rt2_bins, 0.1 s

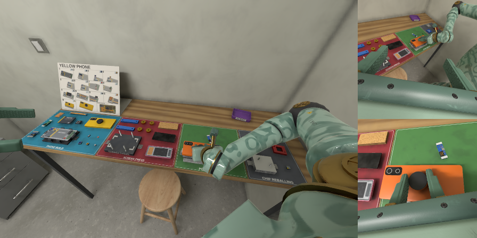R 394 -311 68, 69 -32 -64, -43 -90 -1, 34. L 452 142 372, 1 -92 -39, -99 -5 9, 110. Base. Camera 125 -41 568, 65 -37 -67, -50 -87 0

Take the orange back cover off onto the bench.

0 128 128 129 128 128 128 199 128 128 128 128 128 128 0 128 128 128
